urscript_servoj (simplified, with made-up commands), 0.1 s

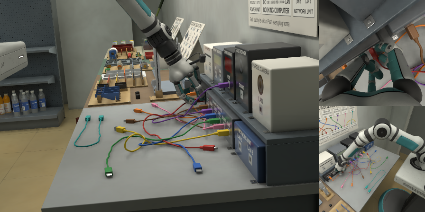R joints -32 58 81 -45 20 -109, 706 330 49, 49 1 -87, -87 -2 -49, 41, tips 0 28 99, 23 -5 147, 16 23 147, -17 24 146, -21 -5 147. Torso joints 710. Base. Camera 515 -1166 379, 3 97 -23, 100 -5 -7
servoj([-0.5564, 1.0145, 1.4156, -0.7914, 0.3562, -1.9035])
rq_move(189)
set_thumb([0.000, 0.028, 0.099])
set_index([0.023, -0.005, 0.147])
set_middle([0.016, 0.023, 0.147])
set_ring([-0.017, 0.024, 0.146])
set_little([-0.021, -0.005, 0.147])
set_torso([0.710])
set_base([0.000, 0.000, 0.0000])

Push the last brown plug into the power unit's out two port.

set_thumb([0.000, 0.028, 0.100])
set_index([0.020, -0.008, 0.147])
set_ring([-0.017, 0.023, 0.146])
set_little([-0.021, -0.006, 0.146])
set_base([0.000, 0.000, 0.0001])
